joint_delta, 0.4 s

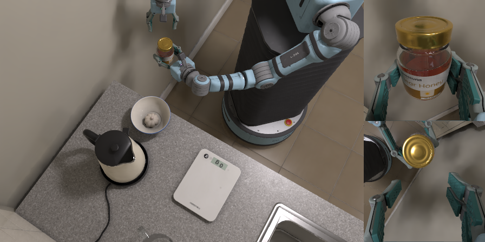R joints 84 -17 32 -2 -111 118, 564 -61 180, 10 3 -99, 97 -21 9, 76. L joints 37 -3 64 -114 69 -76, 574 -9 70, 41 -87 -27, -91 -40 -9, 68. Torso joints 370. Camera 650 716 1280, -6 -33 -94, -97 23 -2

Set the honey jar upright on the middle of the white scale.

R496500509499494499500 L421625640570469592490
